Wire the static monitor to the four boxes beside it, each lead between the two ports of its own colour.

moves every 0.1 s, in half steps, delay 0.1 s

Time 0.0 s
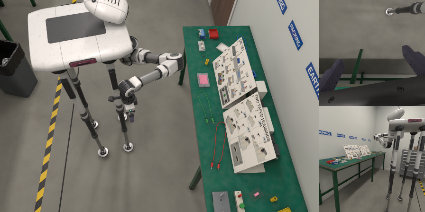C560 R468826427500600501472499596110e531789488

hold
B503499497
B512495488
B525490475
B538484463
B548479453
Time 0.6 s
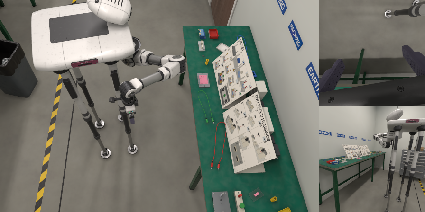C560 R470825424500600501476499597110e534789483

B555476445
B560473439
B562472436
B561472437
B558474441
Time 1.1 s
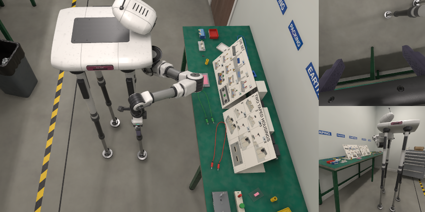C560 R482826406500600501496499600110e555789453

B552477447
B544481456
B533486467
B521491479
hold
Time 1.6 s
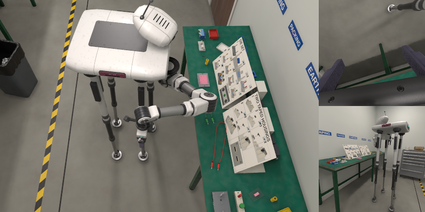C560 R488826390500600501512499599110e569789423

hold
hold
hold
hold
hold
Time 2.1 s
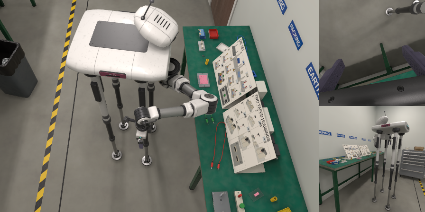C560 R488826390500600501513499599110e570789420

hold
R513500503500500500460
R528498506500498500460
R551496513501494502460
R572494518504490503500
R593494521507480505460
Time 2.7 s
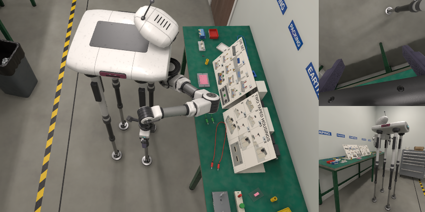C560 R493825391500600501512499599105e574790423

R606494523508472507460
R612492527509468509474
R611492530509466509500
R610492528510464511500e568502605
R609492526510462511500e560498611
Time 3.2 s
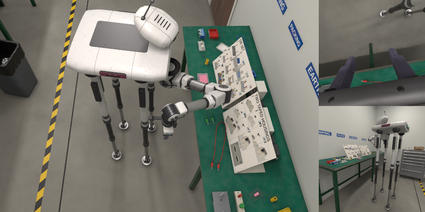C560 R521823398491599507486492599050e597795447

R611490525508462512500e551508606
R611492525506464513500e542508606
R610492523506464513500e530494610
R608490524506462513500
R608490524504462513500
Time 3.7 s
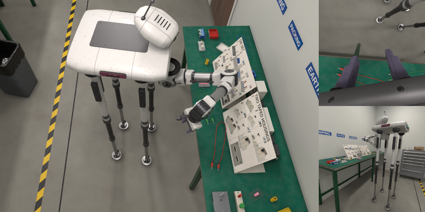C560 R546821404479597508459484590050e606795469

R610492523504464513500e509498594
R612492522502464513500e502492589
R610490523502462513500e501500578
R609492521500462513500
R611494521500464513500
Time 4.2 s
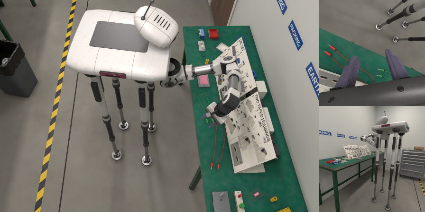C560 R574819410465594501435475571050e609797491

R611494521500464513500e496502549
R611492521497464513500e490488547
R611492521497462513500e491490540
R613492520497462513500
R613492520496462513500
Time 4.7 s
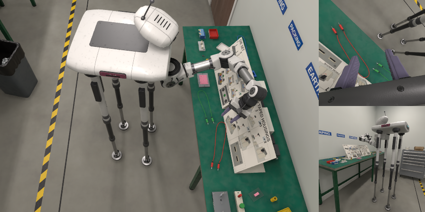C560 R605817415455588486418465545050e608798505

R613494520495464512500
R613494520495464512500
R613496520493464513500
R614500519492462511500
R614506517492462511500
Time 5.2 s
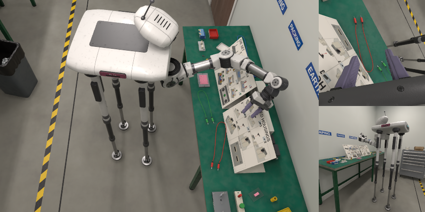C560 R630815420452582469412457522050e608801505

R609514517491466509500
R602524516493470508500
R585536513494476505500
R565542510496482504500
R540540504
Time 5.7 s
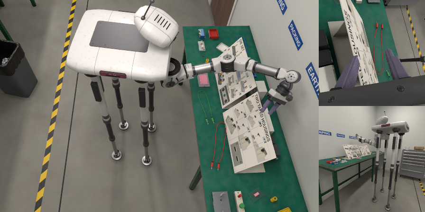C560 R657820424457576451413451500050e610805500

R521530501500496500500
R506516499
hold
R500500500
hold
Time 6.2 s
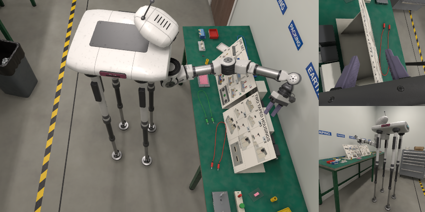C560 R662826425459575449413450496050e611808498

hold
R497506495500500500480
R495514489
R490530480
R485540474
R483546470
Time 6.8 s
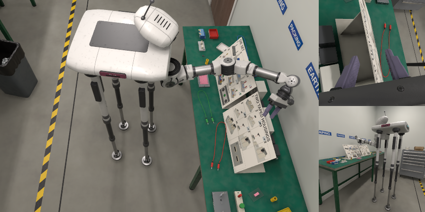C560 R661830422459575449413450496043e611809499

R483542470
R486534476
R492522484
R496512493
hold
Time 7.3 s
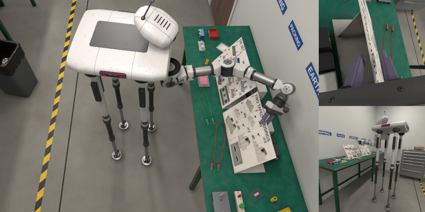C560 R657839417459575449413450496030e612815501

hold
R500500500500500500470
hold
hold
hold
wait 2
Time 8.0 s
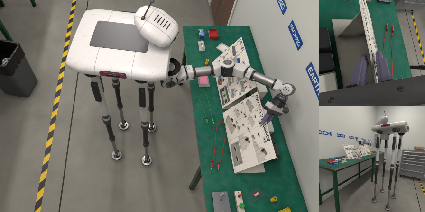C560 R657839416459575448414450497003e612815501

hold
hold
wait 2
R500492500
R498478501
R496456500
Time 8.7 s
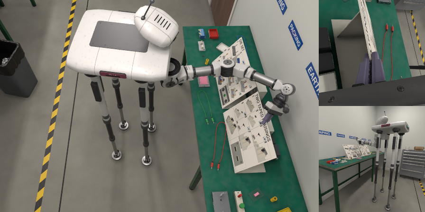C560 R657838416459575449413450496003e612814500

R491438500
R486422498498500501500
R479414499
R475410499
R470412499e487452500
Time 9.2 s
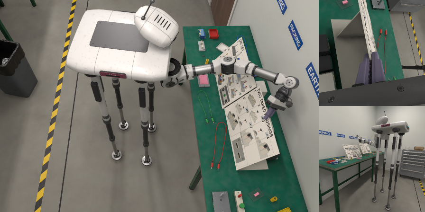C560 R654821416459575449413450496003e611807499

R469422500
R471434501
R478452500
R486468498
R493486499
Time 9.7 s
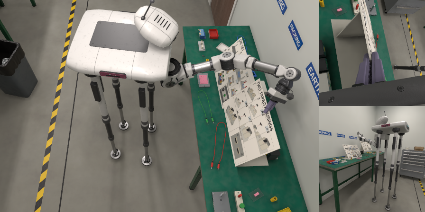C560 R648805416459575448413450496003e608798499

hold
hold
hold
R500498500499500503500 B498500496
B495499488
B492499477
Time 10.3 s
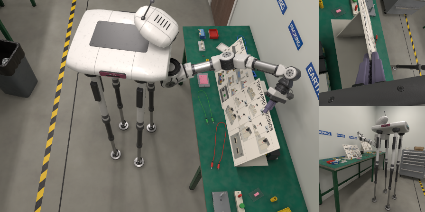C560 R647804415458575448414450497003e608797499

B490498468
B487497459
B484497451
B481497442
B479497436
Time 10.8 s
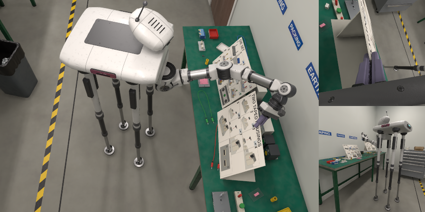C560 R628804391452575454414450509003e602797482

B477496430
B475496425
B474496420
B473496417
B472496415
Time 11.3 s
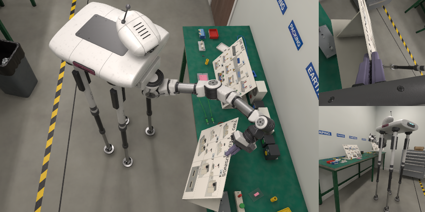C560 R583804353442575468419450530003e582797448

B471496414
B472496415
B472496416
B473496419
B474496422
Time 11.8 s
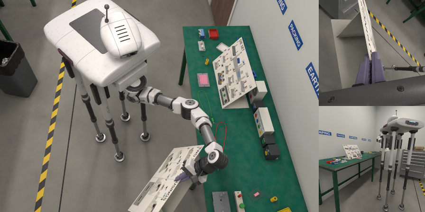C560 R515804323435575489433450555003e540797412

B476496427
B478497432
B480497438
B483497446
B485497454
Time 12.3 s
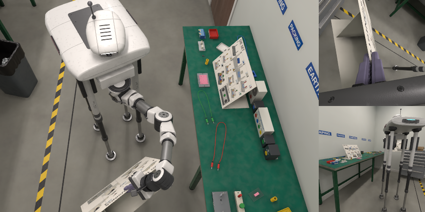C560 R466804317434575503446450568003e513797398

B488498463
B491498472
B494499482
B497499491
hold
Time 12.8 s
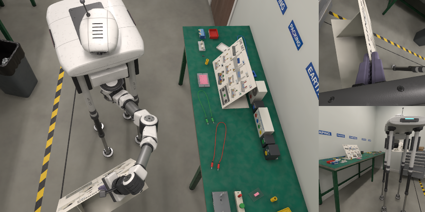C560 R442804317435575510454450573003e495797393

hold
hold
hold
hold
R492502508
R481508515
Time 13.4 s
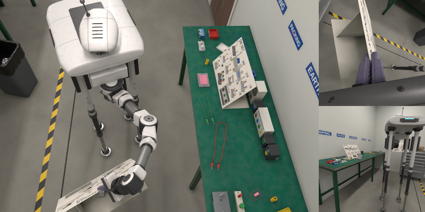C560 R442804317434575510454450573003e495797393

R464522528
R452538539502498500500
R441558547502494500500
R437572548502492500500
R439584548502490500500
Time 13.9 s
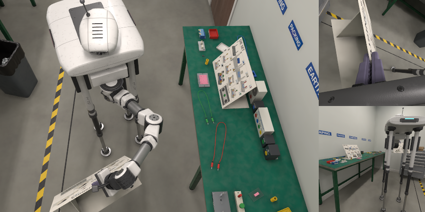C560 R431814326434575507451450572003e505804399

R443592545502488500500
R445598541502488500500
R448600539502488500500
R450600539502488500500
R450600539502486500500
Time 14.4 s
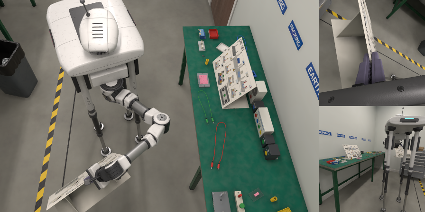C560 R418835336433575501445450567003e511812404

R450600539504486498500
R450600539504488498500
R452600537502488500500
R452600537502488500500
R452600537502488500500
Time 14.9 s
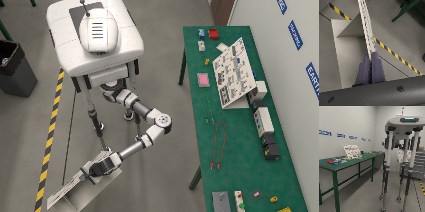C560 R403863346434574492436450559003e514820406

R450600537502490498500
R452602539502492500500
R452602539502494500500
R452602539
R452600539
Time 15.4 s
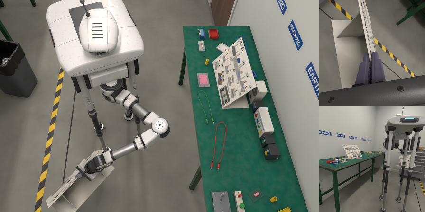C560 R391888356435574486432450553003e508824399

R452600539
R452600539
R452602539
R452602539
R451602541e458600496
